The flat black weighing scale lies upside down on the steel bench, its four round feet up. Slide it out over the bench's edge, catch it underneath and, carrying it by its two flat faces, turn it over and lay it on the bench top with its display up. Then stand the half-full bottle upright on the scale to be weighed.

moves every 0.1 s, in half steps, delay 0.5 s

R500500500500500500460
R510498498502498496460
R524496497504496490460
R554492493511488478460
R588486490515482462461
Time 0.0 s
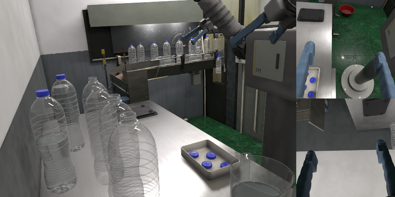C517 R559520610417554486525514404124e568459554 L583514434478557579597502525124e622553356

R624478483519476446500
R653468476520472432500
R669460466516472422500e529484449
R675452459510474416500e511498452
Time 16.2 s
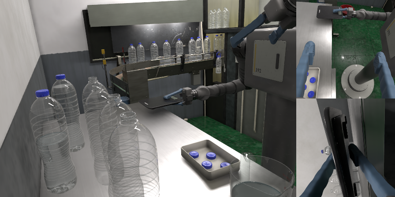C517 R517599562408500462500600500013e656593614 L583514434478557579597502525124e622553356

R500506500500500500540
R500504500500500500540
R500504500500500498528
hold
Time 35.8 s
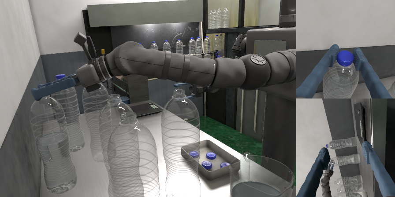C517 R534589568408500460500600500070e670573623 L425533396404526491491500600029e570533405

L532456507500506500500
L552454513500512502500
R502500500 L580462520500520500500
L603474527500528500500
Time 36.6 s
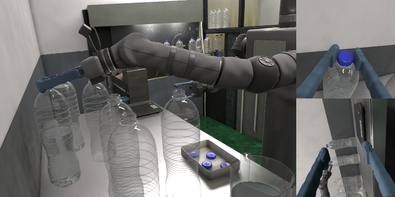C517 R534589568408500460500600500070e670573623 L430528397404526494494500600029e573533399

L645486544500542500500
L637488548500540502500
L625486557500538502500
L608488569500534502500
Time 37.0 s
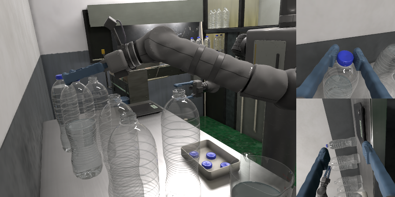C517 R534590568408500460500600500070e670573623 L449526402404526510510500600029e585539380

L588486582500530500500
L570488596502526500500
L549488609502522500500
L531490623502518502500
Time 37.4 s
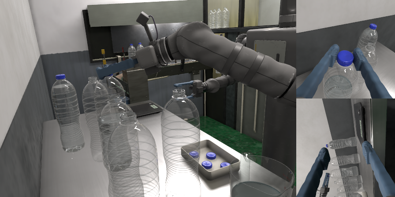C517 R534589568408500460500600500070e670573623 L471525409408526529530500595029e600543366

L512492636500516502500
L500492644500512502500
L494492648500510502500e431494554
L492492650502510500500
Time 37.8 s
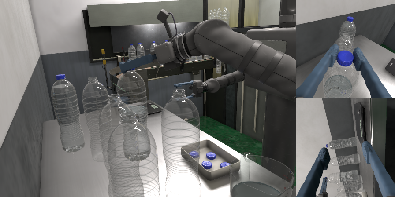C517 R534589568408500460500600500070e670573623 L484524422414527543545500589029e608544361

L490494652502510500500
L490492652500510500500
L490494652500510502500
L490494650500508502500
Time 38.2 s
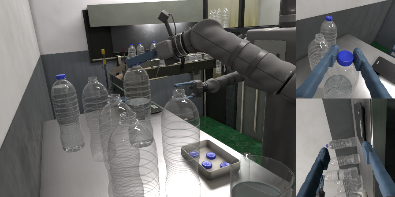C517 R534589568408500460500600500070e670573623 L486523442418526550552500585029e602545366

L490494650500508502500
L490492652500508500500
L490494652500510500500
L490492652502510500500
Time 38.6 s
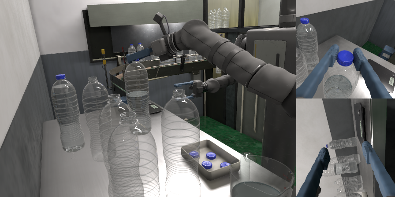C517 R534590568408500460500600500070e670573623 L485523466420526555557500582029e590544376

L490494650502510502500
L490494650502508502500
L490494650500508502500
L492494650500508500500
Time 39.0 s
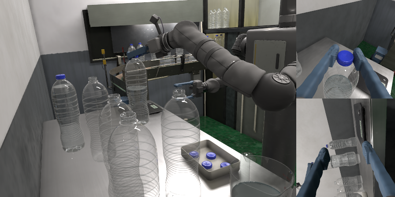C517 R534590568408500460500600500070e670573623 L483522490423526558560500580029e579543390

L492496644500508500500
L493498634500508500500
L493504616
L494510594500506502500
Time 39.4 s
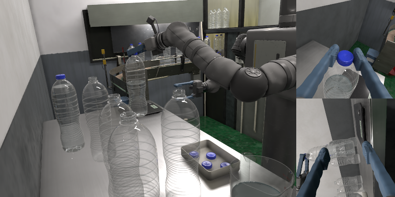C517 R534590568408500460500600500070e670573623 L481522514426526562564500577029e570542407

L496516568
L497522546
L499526526
L502526514
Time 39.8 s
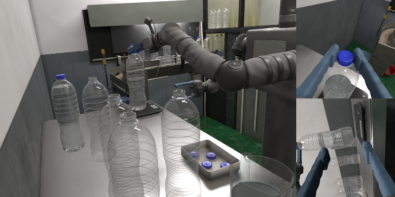C517 R534590568408500460500600500070e670573623 L479522536429526565568500574029e565539426

L502524506
L500518502
L502510500
hold
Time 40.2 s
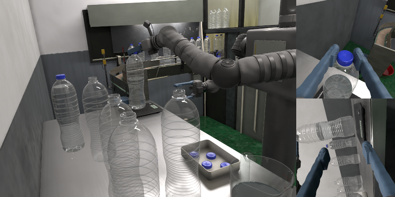C517 R534590568408500460500600500070e670573623 L478525547430526567569500572029e564539437

hold
hold
hold
L500498500500500500500
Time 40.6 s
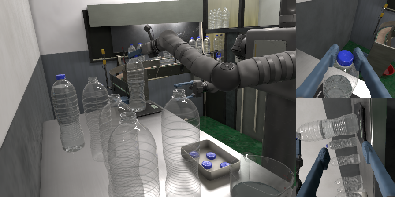C517 R534590568408500460500600500070e670573623 L478529548430525567569500572029e565542438

hold
hold
hold
hold
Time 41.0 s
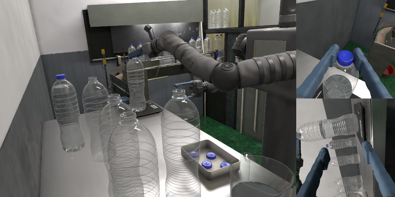C517 R534589568408500460500600500070e670573623 L478529548430525567569500572029e565542438

hold
hold
hold
L500500500500500500540
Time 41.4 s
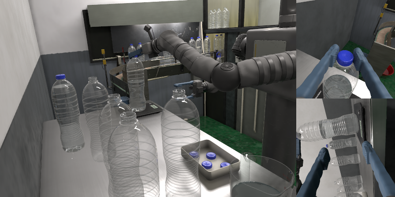C517 R534589568408500460500600500070e670573623 L478529548430525567569500572029e565542438

L500500500500500500540
L500500500500500500540
L500500500500500500540
L500502500500500500530
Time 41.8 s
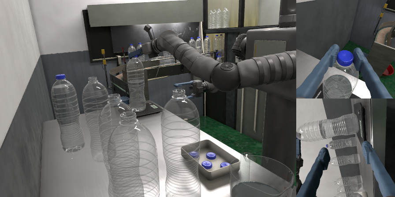C517 R534589568408500460500600500070e670573623 L478529548430525567569500572029e565542438

hold
L502500498
L508496490
L521490479498500498500
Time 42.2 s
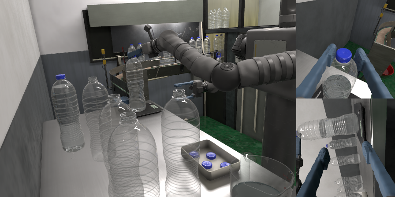C517 R534589568408500460500600500070e670573623 L478528549430525567569500572053e565542438

L539472459
L556454439
L564446416500496498500
L567448396498494498500
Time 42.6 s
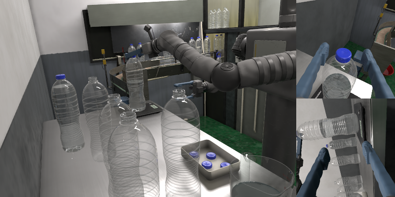C517 R534589568408500460500600500070e670573623 L478529548430525567569500572070e565542438

L563460376498490494500
L560472358496488492500
L554484341496484490500
L548492331494480490500
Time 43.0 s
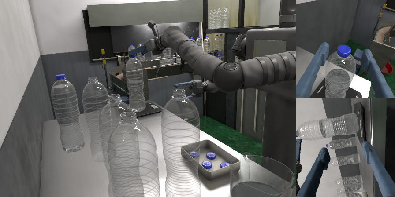C517 R534589568408500460500600500070e670573623 L484524542430526567569500572070e565541432

L547496325494478490500
L545500323494478488500
L545500321494478488500
L543500319494478488500
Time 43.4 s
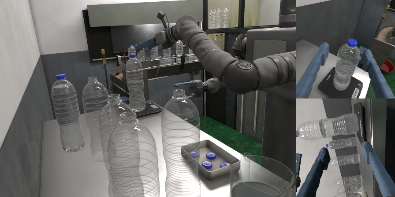C517 R534589568408500460500600500070e670573623 L494518523427528563565499576070e567538415

L545500319494478488500
L545500319494478488500
L545500319494478488500
L545500319494478488500
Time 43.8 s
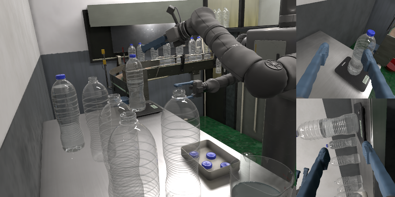C517 R534589568408500460500600500070e670573623 L501517496422534553556498583070e575536394

L545500321494478488500
L545500321494478488500
L545500321494478488500
L545500321494478488500
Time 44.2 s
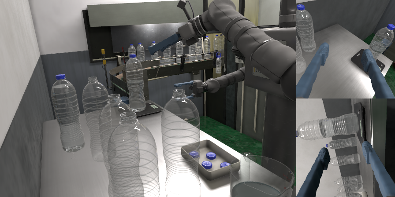C517 R534589568408500460500600500070e670573623 L508517468419539543546497589070e589533376

L547500321494478488500
L547500321494478488500
L547500321494478488500
L545500323494478488500
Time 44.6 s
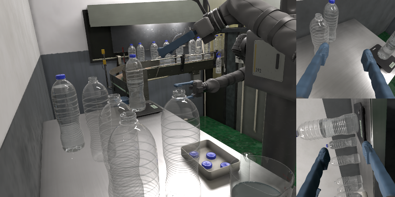C517 R534589568408500460500600500070e670573623 L515517440417545532535497594070e606532361

L543500327496478488500
L540502337496480490500
L532508361496482492500
L519514390496486494500
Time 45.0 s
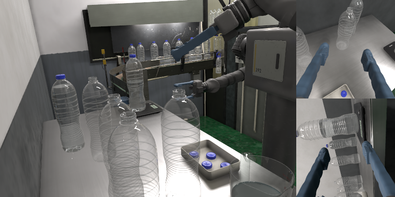C517 R534589568408500460500600500070e670573623 L522517412417551521523498597070e625530351

L504522430496490496500
L491528462498494496500
L488526484
L488520494
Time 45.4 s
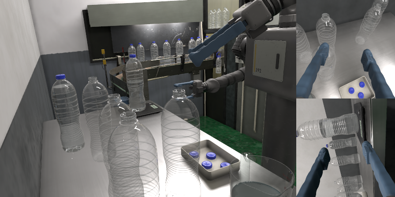C517 R534589568408500460500600500070e670573623 L529517385418556511513499599070e642529347

hold
hold
hold
hold
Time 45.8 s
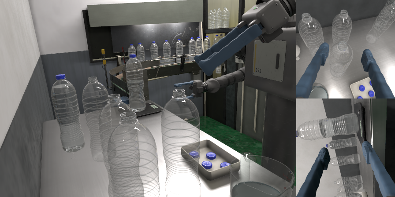C517 R534589568408500460500600500070e670573623 L530520373419559506507500600070e648529347

L492506502
L482514502
L464526501
L450538503
L440546504e464512505
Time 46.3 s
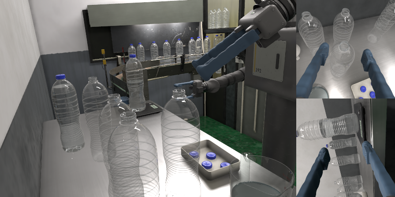C517 R534589568408500460500600500070e670573623 L529522373419559506507500600070e647530347

L440546504
L452538503
L466526501
L480516501
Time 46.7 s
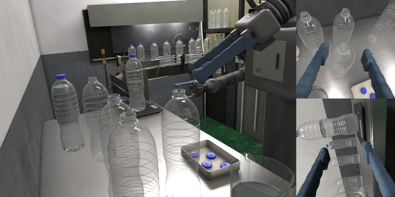C517 R534589568408500460500600500070e670573623 L526525373420559506507500600070e646530347

hold
hold
L500500500500500500460
L500500500500500500460
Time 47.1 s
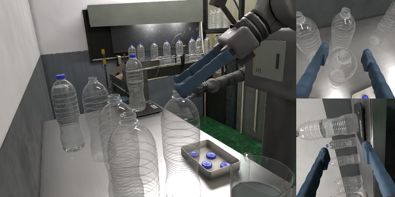C517 R534589568408500460500600500070e670573623 L517531374420559506507500600070e640532348

L500500500500500500460
hold
hold
L500500500500500500465
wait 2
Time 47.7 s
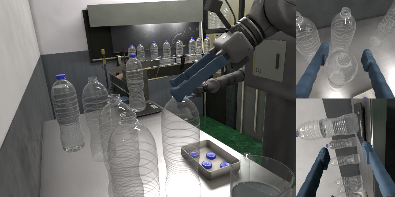C517 R534589568408500460500600500070e670573623 L515533374420559506507500600070e638533348

hold
hold
hold
hold
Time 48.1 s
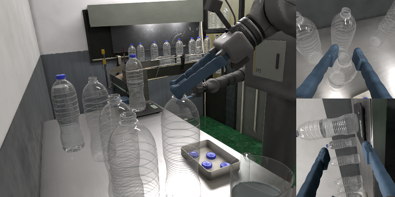C517 R534589568408500460500600500070e670573623 L515533374419559506507500600030e638533348

hold
hold
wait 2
L500496500
L498490500
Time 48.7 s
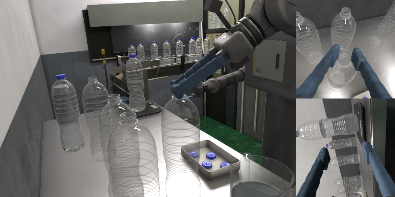C517 R534589568408500460500600500070e670573623 L515533374419559506507500600026e638533348

L496480506
L492472514
L481472536
L466476559
L450484587
L439488604
L431492612
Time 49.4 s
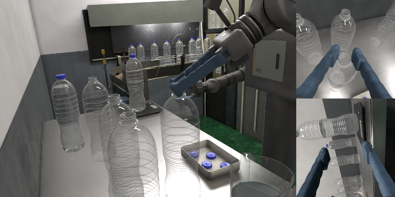C517 R534589568408500460500600500070e670573623 L515531374419559506507500600026e638533348

L427492610
L419494598
L414496582
L404496560
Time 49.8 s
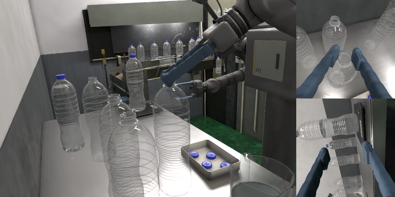C517 R534589568408500460500600500070e670573623 L509528383420559506507500600026e630531350

L397500539
L390500517
L384502499
L386506487
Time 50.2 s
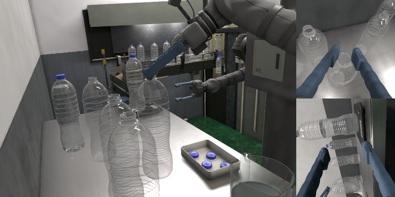C517 R534589568408500460500600500070e670573623 L498526400420559506507500600026e613530357

L394512483
L416518484
L438522488
L462526491
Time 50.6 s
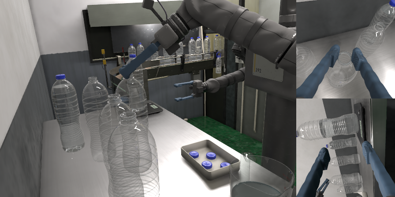C517 R534589568408500460500600500070e670573623 L481526406420560506507500600026e599528366

L478528495
L490524496
L496518498
hold
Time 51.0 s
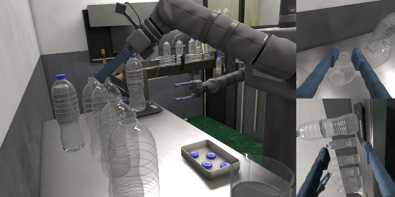C517 R534589568408500460500600500070e670573623 L466528404420560506507500600026e589527375

hold
hold
L500502500500500500540
L500502500500500500540
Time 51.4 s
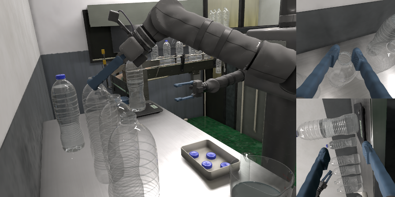C517 R534589568408500460500600500070e670573623 L462532403420559506507500600026e587529378

L500502500500500500540
L500502500500500500539
L500500500
hold
hold
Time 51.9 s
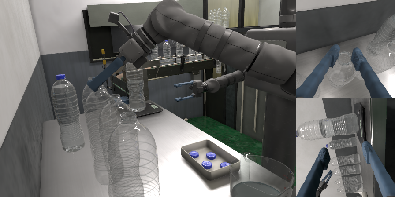C517 R534589568408500460500600500070e670573623 L462533403419559506507500600026e587529377

hold
L506496500
L516490498
L534476497
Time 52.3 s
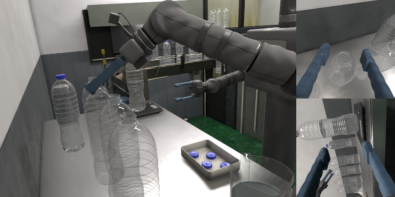C517 R534589568408500460500600500070e670573623 L462533403419559506507500600066e587530377

L558460496
L580444494
L596434492
L602432493
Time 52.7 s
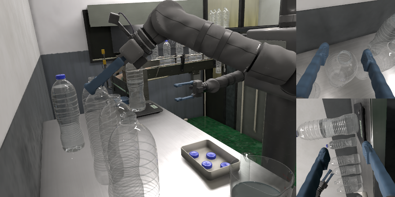C517 R534589568408500460500600500070e670573623 L462533403419559506507500600070e587530377

L598434495
L582444494
L560460496
L538476497
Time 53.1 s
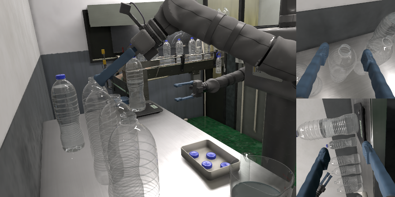C517 R534589568408500460500600500070e670573623 L471527403419559505507500600070e591528373

L520488501
hold
hold
hold
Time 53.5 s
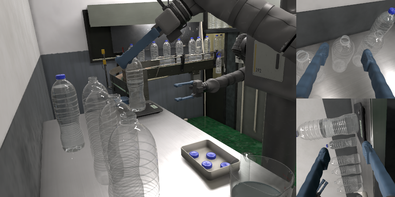C517 R534589568408500460500600500070e670573623 L486517402419558505507500600070e600523365

hold
hold
hold
hold
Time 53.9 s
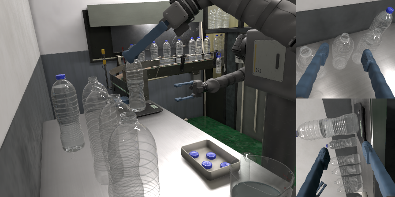C517 R534589568408500460500600500070e670573623 L489514401419559506507500600070e603522363

hold
hold
hold
hold
